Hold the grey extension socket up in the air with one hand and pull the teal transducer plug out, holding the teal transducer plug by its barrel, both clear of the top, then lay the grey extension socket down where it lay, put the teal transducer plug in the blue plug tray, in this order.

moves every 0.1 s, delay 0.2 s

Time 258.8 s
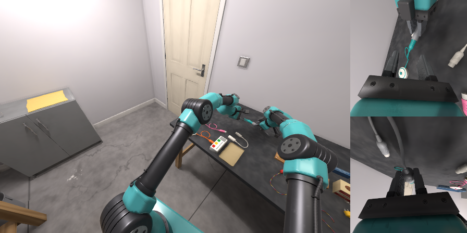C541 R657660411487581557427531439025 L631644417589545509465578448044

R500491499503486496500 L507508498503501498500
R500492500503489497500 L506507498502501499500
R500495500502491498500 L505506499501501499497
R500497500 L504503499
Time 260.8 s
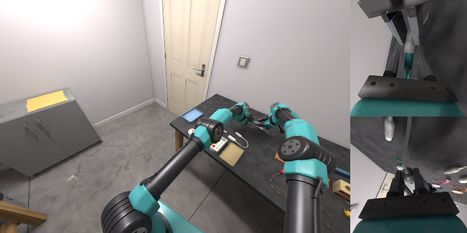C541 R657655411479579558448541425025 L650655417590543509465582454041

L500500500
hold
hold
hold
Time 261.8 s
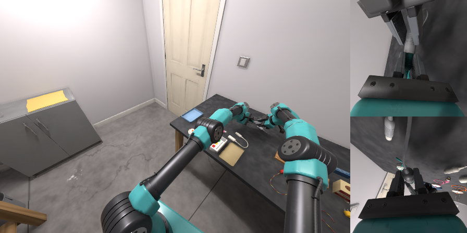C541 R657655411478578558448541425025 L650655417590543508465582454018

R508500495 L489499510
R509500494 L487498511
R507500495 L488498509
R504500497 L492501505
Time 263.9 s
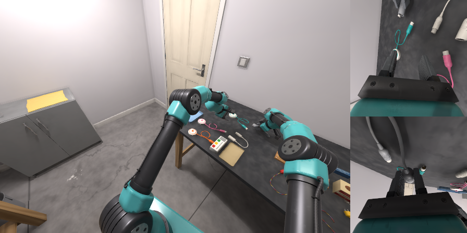C541 R658666410491583556419526448025 L599645421578562507448570451061

R497511502498510503500 L437488498501498507500
R499510501498509502500 L437488498502498506500
R499509501498507502500 L435488498502498506500
R499508501499505501500 L436489498502497506500
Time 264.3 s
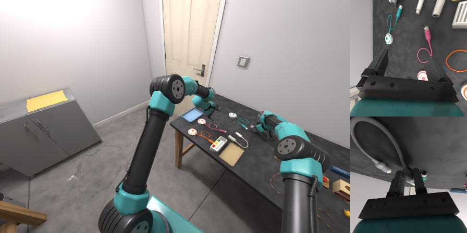C541 R657671411496584553410520462025 L571640419571569510443566451094

R500504500500503501500 L437489497502497505500
R500502500500501501510 L436489498502497505500
R500500500500500500507 L435490498502496505500
R500500500500500500508 L436490498503495505500
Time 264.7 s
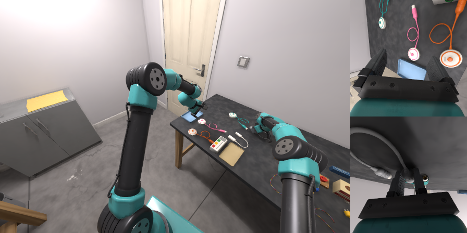C541 R657674411498585553407517468025 L544635418566574515440563451094

L435489498504495505500
R499498500499500500507 L438490499503495505500
R497488499 L438491499503494505500
R495478499500500500503 L441492499503494505500
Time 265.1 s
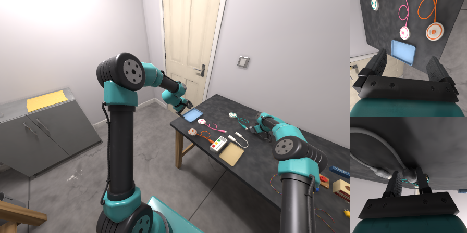C541 R657674411497585552407517468039 L516630417559577523439562450094

R490472501501499499500 L445492498503495504500
R484474504500498499500 L451493499503495504500
R479483506500496499500 L456494499503495504500
R476492508501495498500 L461495499503495504500
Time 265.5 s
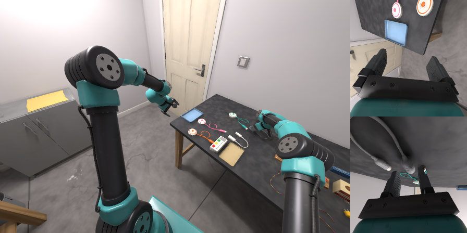C541 R654665411498585553407518467042 L492627417552579531440560448094

R477496508501496498500 L466496499502496503500
R482497507500497499503 L472496500502497502500
R490499504 L484498500
L495500500500499501500
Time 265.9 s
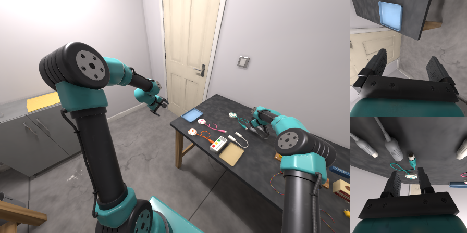C541 R644661414497585553410521461042 L475624416546580538441560446094

hold
R500500500
hold
L500500500
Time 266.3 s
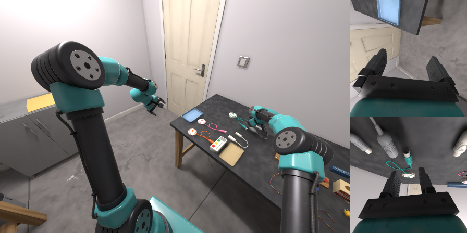C541 R643661415496585553410520460045 L473624416545581539441559446094

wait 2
R498510506501499500493
R496520512501499500488
R497525513500499500500
R499522511500499499493
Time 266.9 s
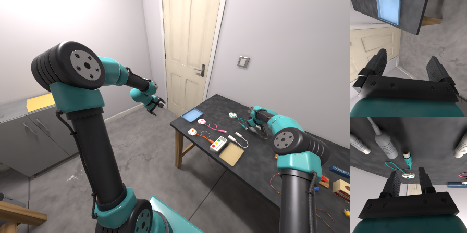C541 R642665418495585553411520460036 L473624416545581539441559446094

R501520507
R501515505500500500495
R501509503
R500504501
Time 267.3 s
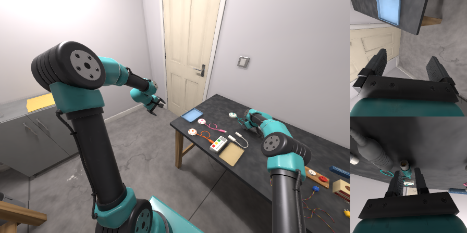C541 R642673421495585553411521459024 L473624416545581539441559446094

R500501500
hold
R500501500500500500476
hold
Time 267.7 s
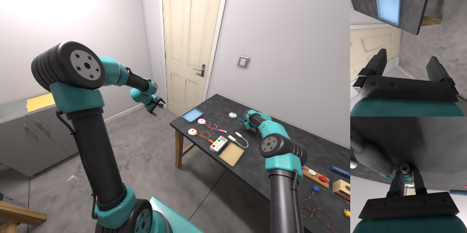C541 R642674421495585553411521459024 L473624416545581539441559446094

hold
hold
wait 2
R494490500500501501500
R487479501500503501500
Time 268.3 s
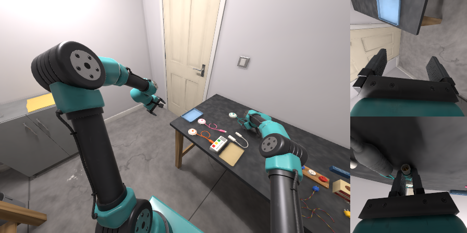C541 R642674421495585553411521459018 L473624416545581539441559446094

R476471505501505502500
R466473509501508505500
R457474513501510506500
R454480515501512507500
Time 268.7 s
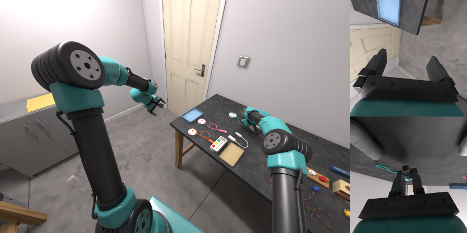C541 R632664423496584554407517466018 L473624416545581539441559445094

R451487516501512507500
R450493516501512507500
R449497515502513508500
R448500515502513508500
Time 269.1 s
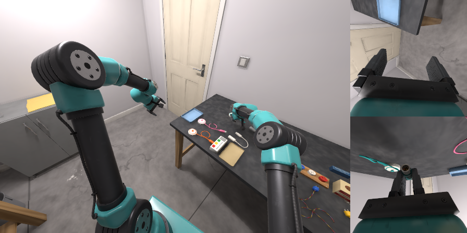C541 R611658430498583555402508484018 L473624416545581539441559446094

R447501515501513507500
R447501515501513507500
R449501514502512508500
R449501514502512508500
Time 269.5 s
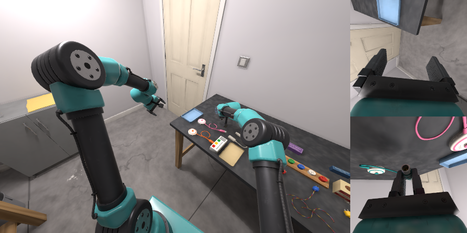C541 R588658436500582557400497504018 L473624416545581539441559445094

R448501514501513507500
R449501514501513507500
R448502514502513507500
R452501513502512507500
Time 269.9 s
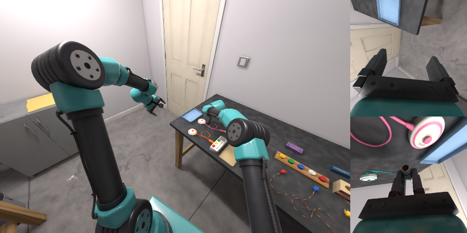C541 R566658442502581558404486523018 L473624416545581539441559445094

R454501512501511507500
R461500511501510506500
R465501510501508505500
R470501509501507504500
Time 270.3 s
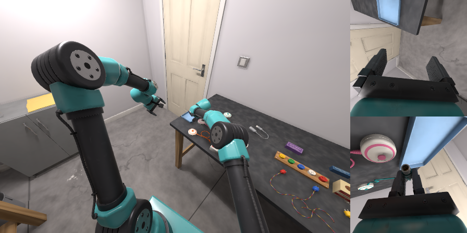C541 R546659447504580559411476539018 L473624416545581539441559445094

R475501507501506503500
R481500505501505503500
R489500503
hold
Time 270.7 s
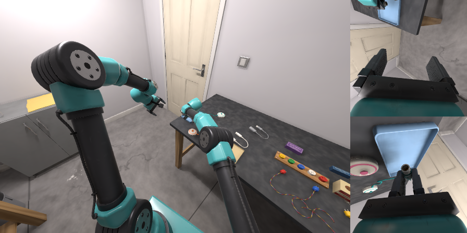C541 R535659450506580560416471546018 L473624416545581539441559446094

hold
hold
R499511501
R498522502
R498526502
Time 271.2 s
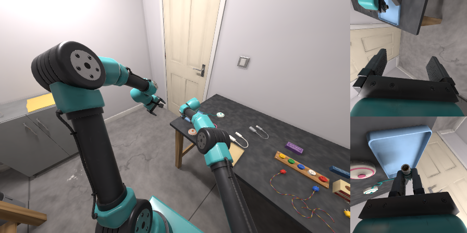C541 R534659450505580560417471547018 L473624416545581539441559446094

R498522501
R499519500
R500513500
R500507500
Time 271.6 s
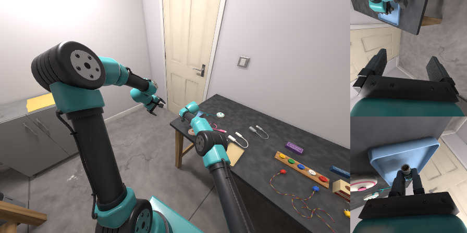C541 R533670451505580560417471547018 L473624416545581539441559446094

R500503500500500500513
R500499500
hold
hold
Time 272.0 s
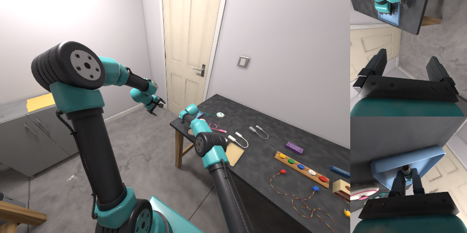C541 R533673451505580560417471547018 L473624416545581539441559446094

hold
hold
hold
hold
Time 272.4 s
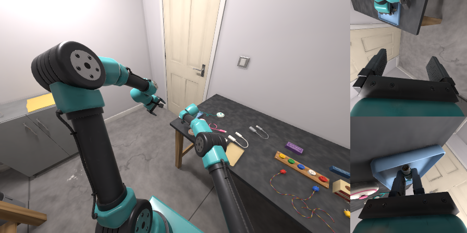C541 R533672451505580560417471547025 L473624416545581539441559446094

hold
hold
R500485498500500500506
R501470493499500500522
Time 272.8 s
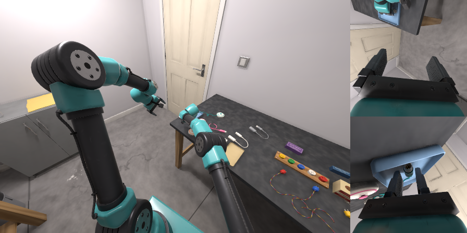C541 R533672451505580560417471547031 L473624416545581539441559446094

R501461484498500501500
R501463475497499502529
R502463469496499502500
R502468466494499502525
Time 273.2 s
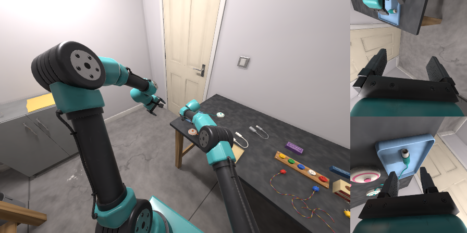C541 R534657445504581558417471547060 L473624416545581539441559446094

R502471467494499502500
R502475471495499502516
R501480476496499502500
R501484481497499502500
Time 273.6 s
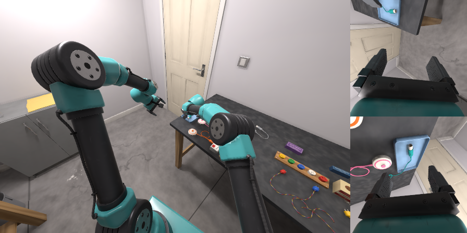C541 R535645431501585552417472548094 L473624416545581539441559446094

R501492489498499501500
hold
hold
hold
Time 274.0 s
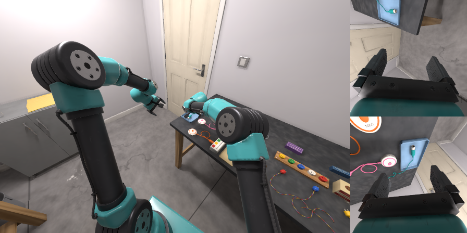C541 R535640425499587550417472547094 L473624416545581539441559446094

R500500500
hold
hold
hold
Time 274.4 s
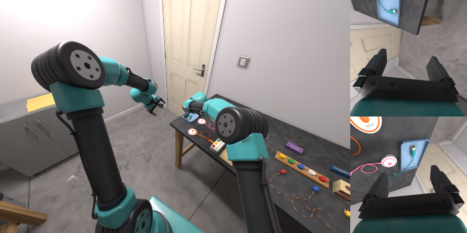C541 R535640425499587550417472547094 L473624416545581539441559446094

hold
hold
hold
hold
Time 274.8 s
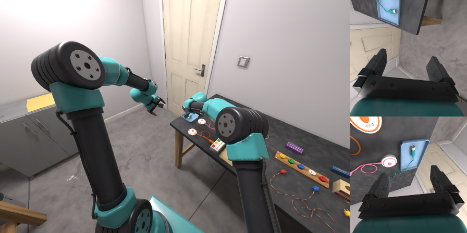C541 R535640425499587550417472547094 L473624416545581539441559446094

done
